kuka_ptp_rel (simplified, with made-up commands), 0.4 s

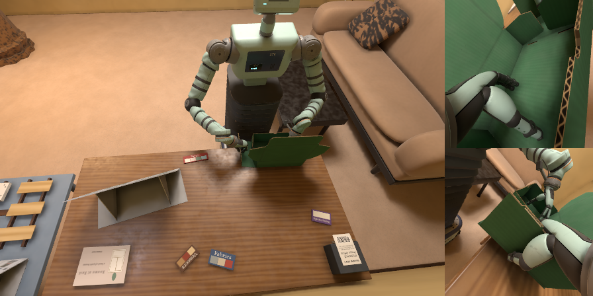R joints 29 35 -25 98 102 -91 -29, 428 -138 799, 0 7 -100, 2 100 7, 0, tips 13 27 103, 17 36 102, 4 36 101. L joints 23 29 -32 108 51 -77 28, 449 102 778, 2 -1 -100, -78 63 -3, 81, tips 12 10 103, 18 -89 104, 3 -90 104. Torso joints 244. Base. Camera 1025 -322 1769, -54 7 -84, 10 99 2

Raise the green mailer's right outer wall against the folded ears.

R: PTP_REL {A1 0.88, A2 0.27, A3 -0.61, A4 0.57, A5 -0.12, A6 -0.44, A7 1.70}
L: PTP_REL {A1 0.08, A2 0.02, A3 0.03, A4 -0.10, A5 0.09, A6 0.03, A7 -0.05}
